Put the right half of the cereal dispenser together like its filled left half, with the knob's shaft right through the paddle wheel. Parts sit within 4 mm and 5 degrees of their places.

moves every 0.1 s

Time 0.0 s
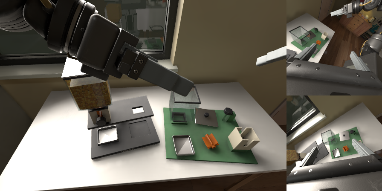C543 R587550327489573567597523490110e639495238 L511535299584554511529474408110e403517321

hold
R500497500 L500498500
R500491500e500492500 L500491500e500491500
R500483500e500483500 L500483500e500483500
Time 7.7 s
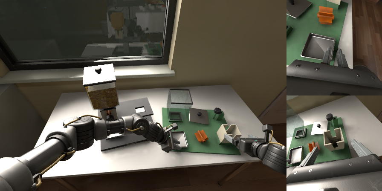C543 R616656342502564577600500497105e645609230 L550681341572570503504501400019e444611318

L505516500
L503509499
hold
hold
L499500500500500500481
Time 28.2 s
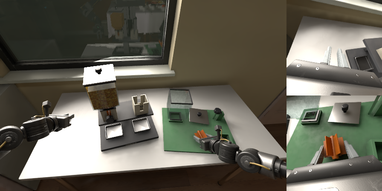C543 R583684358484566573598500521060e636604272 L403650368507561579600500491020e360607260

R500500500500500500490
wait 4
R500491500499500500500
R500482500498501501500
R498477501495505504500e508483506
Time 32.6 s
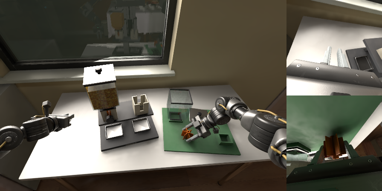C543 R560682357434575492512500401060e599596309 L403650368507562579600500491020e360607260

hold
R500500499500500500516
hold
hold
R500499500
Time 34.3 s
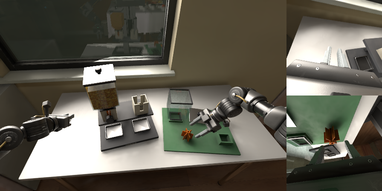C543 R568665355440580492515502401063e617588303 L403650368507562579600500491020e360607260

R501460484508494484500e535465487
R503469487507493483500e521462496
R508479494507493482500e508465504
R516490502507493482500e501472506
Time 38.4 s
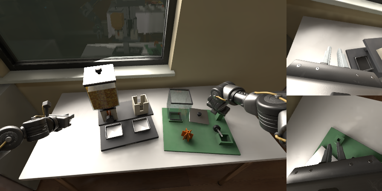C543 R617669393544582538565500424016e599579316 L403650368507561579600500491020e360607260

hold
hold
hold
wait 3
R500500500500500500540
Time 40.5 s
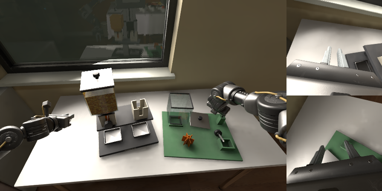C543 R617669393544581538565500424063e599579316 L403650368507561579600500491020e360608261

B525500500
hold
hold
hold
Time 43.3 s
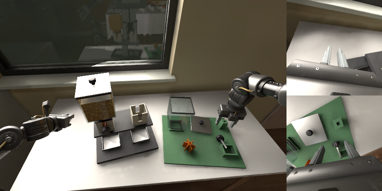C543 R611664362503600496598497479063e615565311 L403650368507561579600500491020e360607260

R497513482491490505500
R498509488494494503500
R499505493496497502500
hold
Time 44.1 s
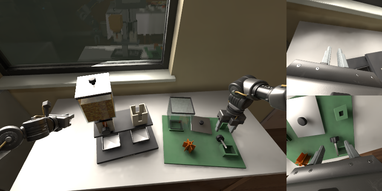C543 R610669357498599486599500489063e611569313 L403650368507561579600500491020e360607260

R500524498500500499500
R500529497500500499493
R500529497
R500525497
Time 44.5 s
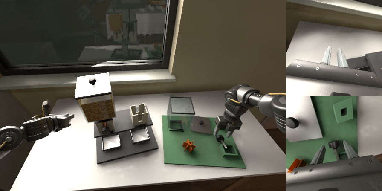C543 R610680355499599486599500489056e607576313 L403650368507562579600500491020e360607260

R500520498501499500500
R500516498
R500510499
hold
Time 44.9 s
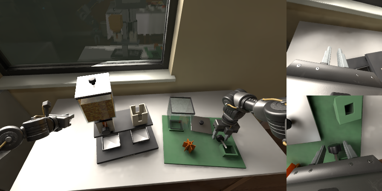C543 R610686355499599486600500490056e605581312 L403650368507561579600500491020e360607260

hold
R500499500500500500460
R500499500500500500460
R501500500500500500460
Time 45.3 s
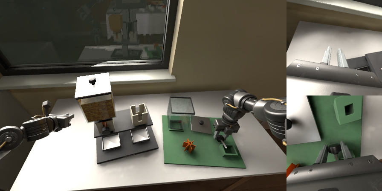C543 R610685355499599486600500490038e605581313 L403650368507561579600500491020e360607260

R500501499500500500460
hold
hold
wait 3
R500491500
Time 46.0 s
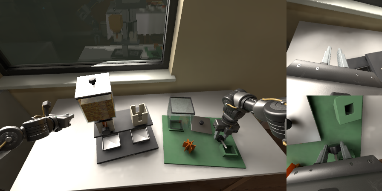C543 R610685355499599486600500490037e605582313 L403650368507561579600500491020e360607260

R500481500
R498468501504500501500
R495463499507499502500
R490466499512497503500e547468476
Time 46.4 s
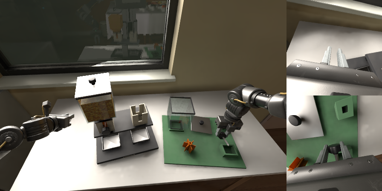C543 R609675355498600491600501491037e616572309 L403650368507562579600500491020e360607260

R486476498516496504500e545478472
R482484498519495505500e542488469
R482486498520495506500e539493466
R482486498520495506500
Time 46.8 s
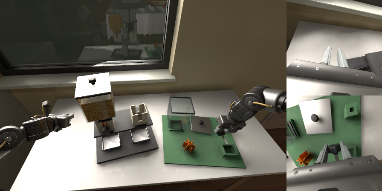C543 R603667354493599514600508498037e632565298 L403650368507562579600500491020e360607260

R482487498519496505500
R482488498519496505500
R482488498520495505500
R482487498520495505500
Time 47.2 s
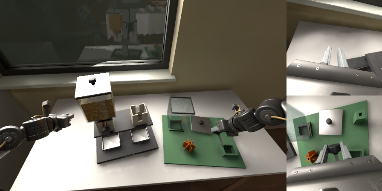C543 R596662353484591539599514507037e642566286 L403650368507561579600500491020e360607260

R482487497519495505500
R482488497519495505500
R483489497520495505500
R482489496520495505500
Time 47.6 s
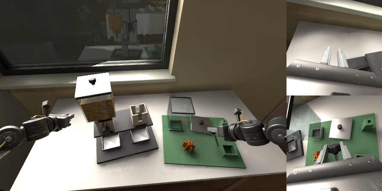C543 R589657352476576560597517518037e648571275 L403650368507561579600500491020e360607260

R483489496520496505500
R482489496520496505500
R482489496520495505500
R482489496520495505500
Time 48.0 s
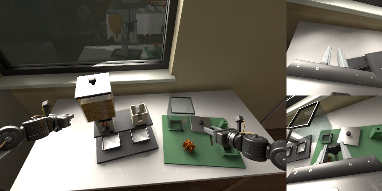C543 R582653351467556576594517528037e650579268 L403650368507561579600500491020e360607260

R483490496520495505500e495524493
R482491496520495505500e492526497
R482491495521495505500e490528498
R482492494520496505500
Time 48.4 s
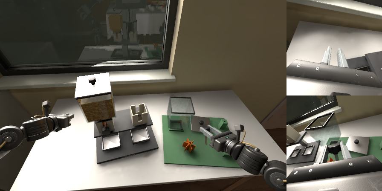C543 R575649349459532585591515538037e648589265 L403650368507562579600500491020e360607260

R482492494520496505500
R482492494520495505500
R482493493520495505500
R482493493520495505500
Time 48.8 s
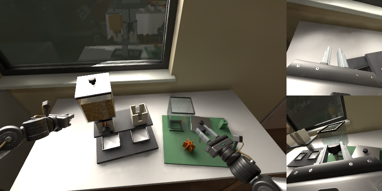C543 R568646346452506588588509547037e642600265 L403650368507562579600500491020e360607260

R482494493520496505500
R483495493519496505500
R485498493517496504500
R490506495512497503500
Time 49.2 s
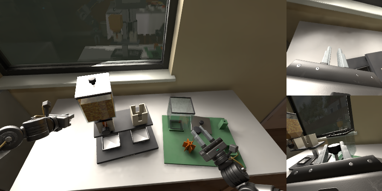C543 R562644343448480583584501554037e634612265 L403650368507562579600500491020e360607260

R494513497506499502500
R498511499502500501500
R499505499501500500500
R500501500
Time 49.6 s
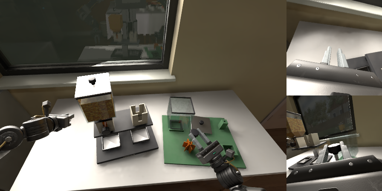C543 R560647343447474581584500555037e629617265 L403650368507562579600500491020e360607260

hold
hold
R501503499499499500500
R502505498
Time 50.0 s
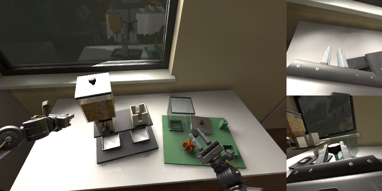C543 R560648342446475581583500555037e629617265 L403650368507561579600500491020e360607260

R502507498
R501508499
R500509500
R500509500e494508494
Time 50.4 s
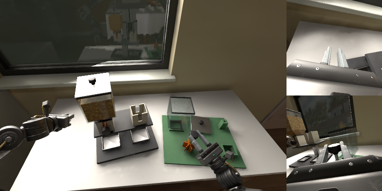C543 R561651342446475580583500556037e628619264 L403650368507561579600500491020e360607260

R500511500
R501513499
R501510499
hold
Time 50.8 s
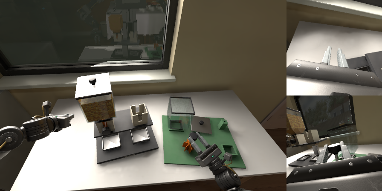C543 R561655342446474580583500555037e625622263 L403650368507561579600500491020e360608260

hold
hold
R500508500499499500500
R500513500
R500517500
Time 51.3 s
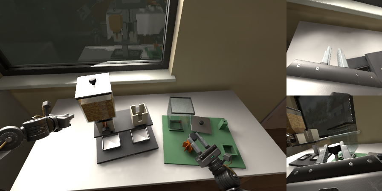C543 R561656342446474580583500556037e624624262 L403650368507561579600500491020e360608260

R500516500499500499500
R500512499
hold
hold
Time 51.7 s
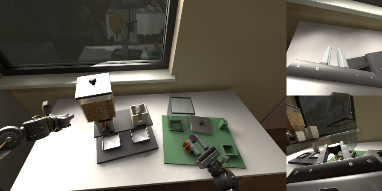C543 R561660342446474580583500556037e621626262 L403650368507561579600500491020e360608260

hold
R501502500499500499524
hold
hold
hold
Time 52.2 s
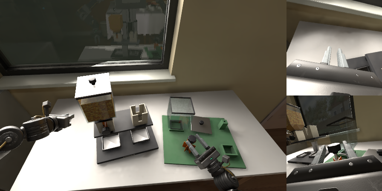C543 R561661342446476580583500556061e621626261 L403650368507562579600500491020e360608260

hold
hold
hold
R500500500497500499500
R500500501494501498500
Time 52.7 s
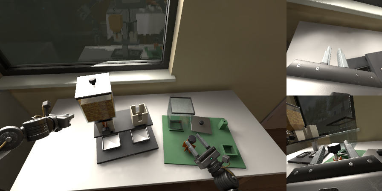C543 R561661342445477581583500556061e622625262 L403650368507561579600500491020e360608260

R500500501490502497500
R500501501486503495500
R501501501483503494500
R501501500482503493500
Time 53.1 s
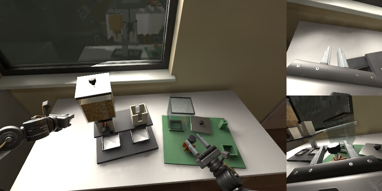C543 R561661343448495585585504552061e630617263 L403650368507561579600500491020e360608260

R500501499481503493500
R500500499481503493500
R501501499481503493500e516474508
R501501499482504493500
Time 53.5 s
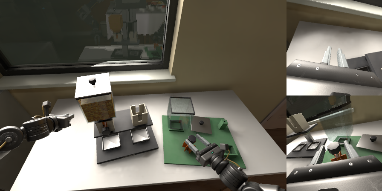C543 R561662342452521585588509547061e638607265 L403650368507561579600500491020e360608260

R501501499482504493500
R501501499481503493500
R501500498481503493500
R501500498481503493500
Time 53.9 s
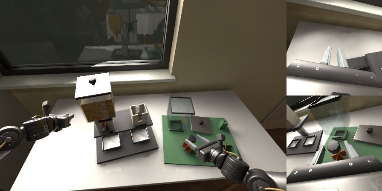C543 R561662342460547579591511540061e642598269 L403650368507561579600500491020e360608260

R501500498481503493500
R501501500481504493500e499471527
R500502500482504493500
R499502500481503493500
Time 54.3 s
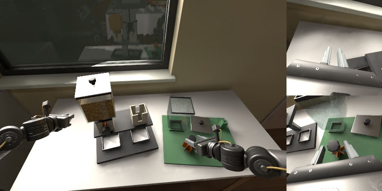C543 R562662341469568566594511532061e642588278 L403650368507561579600500491020e360608260

R500502500481503493500
R500501501481504493500
R500502500481504493500
R500501500480504493500e469474541
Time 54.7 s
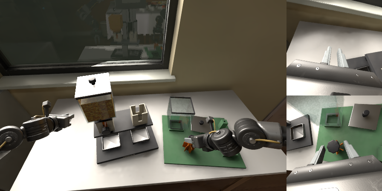C543 R562662341479584549596510525061e634578292 L403650368507561579600500491020e360608260

R501501500480504493500
R500501499480503493500
R499501498480503493500
R499500499480504493500
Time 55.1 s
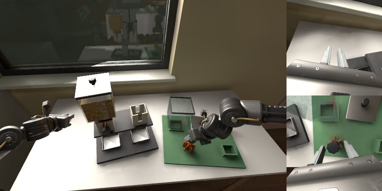C543 R562663341489596526598506519061e623570305 L403650368507561579600500491020e360608260

R499499499481504493500
R499499499483503493500
R500499498487502495500
R500499499491502497500
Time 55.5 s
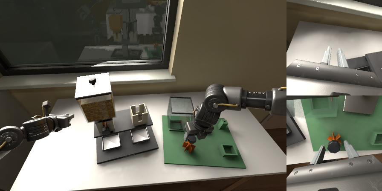C543 R562662341498600504599501513061e612567313 L403650368507562579600500491020e360608260

R501499499495501498500
R500500500
hold
hold
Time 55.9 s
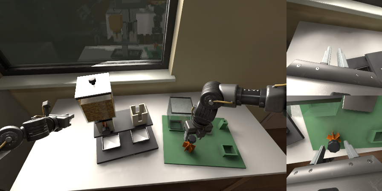C543 R562662341500600500599500512061e609566314 L403650368507561579600500491020e360608260

hold
R500504500500500500493
R499508501500500500460
R499507501500499500460
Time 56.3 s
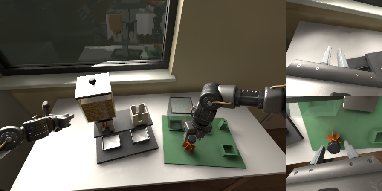C543 R562664341500600500599500512054e608567314 L403650368507561579600500491020e360608260

R499503501501499500460
R500500500501500500460
R500500500500500500490
R500500500500500500490
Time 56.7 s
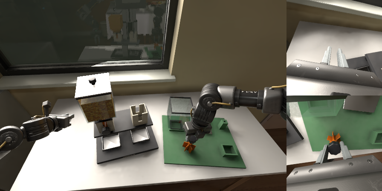C543 R562664342500600500599500513037e608568314 L403650368507561579600500491020e360608260

R500500500500500500490
hold
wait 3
R500507500500501500500
R500514500
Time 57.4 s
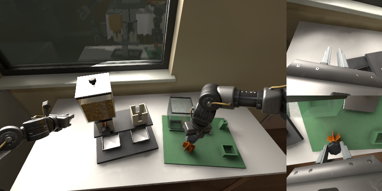C543 R562665342500600500599500512037e608568314 L403650368507561579600500491020e360608260

R500519500499501500500
R500520500
R500514500
hold
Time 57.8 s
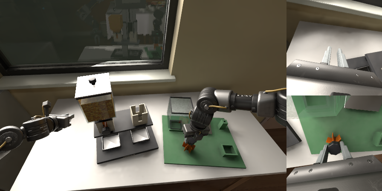C543 R562670342500600500599500512037e607572315 L403650368507561579600500491020e360608260

R501503498
R501500498
hold
hold
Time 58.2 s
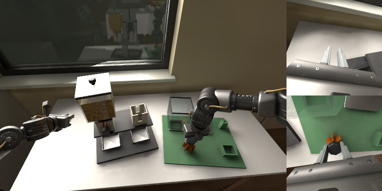C543 R562670341500600500599500512037e607571314 L403650368507562578600500491020e360608260

R500500499500501500500
hold
hold
hold
R500490500500500501500
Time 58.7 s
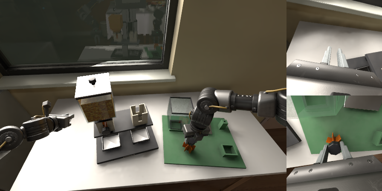C543 R562670341501600500599499511037e607572314 L403650368507562579600500491020e360607260

R499480500501499502500
R495467499503498505500e516478495
R490461498506496509500e524476490
R486461497508494513500
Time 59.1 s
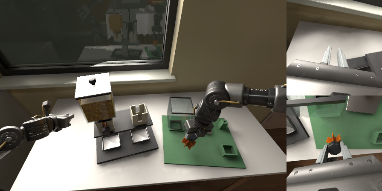C543 R559657341492600505599507515037e613565312 L403650368507561579600500491020e360608260

R483465496510493515500
R482468496510493516500
R481468496511492516500
R481468496511492516500
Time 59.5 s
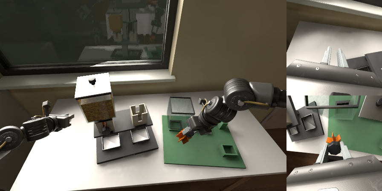C543 R552644339470594517593525527037e625561304 L403650368507561579600500491020e360608260

R481467495511493516500
R481468496511493516500
R481467496511494516500
R480468497512495516500
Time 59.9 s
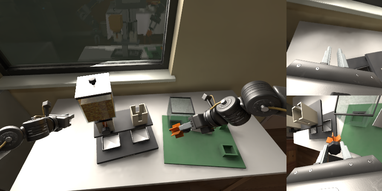C543 R544631338449582527583539540037e634562296 L403650368507561579600500491020e360608260

R478469498512496516500e517507481
R476470499513497516500e512511484
R475470500514499516500e510512486
R475473500514501515500e505518489
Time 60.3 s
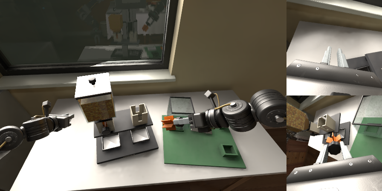C543 R535619337432563539572547550037e640566289 L403650368507562579600500491020e360608260

R474475502514502515500e502523492
R472478504514504514500e498529496
R471480506514507514500e492533500
R472483508514510513500
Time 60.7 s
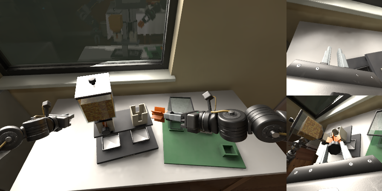C543 R524611339426541553567550555037e638576288 L403650368507561579600500491020e360607260

R473487509513512512500
R473491510512513510500
R473494511511514509500
R474498512510516508500
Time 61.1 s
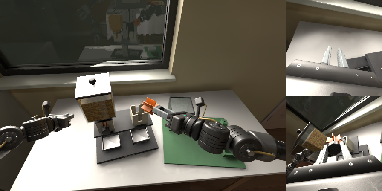C543 R513607343433521571570551550037e628597289 L403650368507562579600500491020e360607260

R475501512509518508500
R477504512508519507500
R478506513508519506500
R480507513507520505500
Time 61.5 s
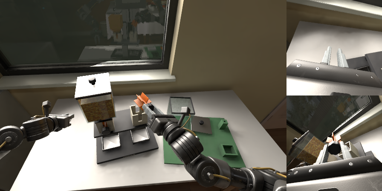C543 R504609349451508587576553538037e601628280 L403650368507562579600500491020e360607260

R481510513506520505500e415542472
R483515511505518504500
R486519509504514503500
R491521505503509502500
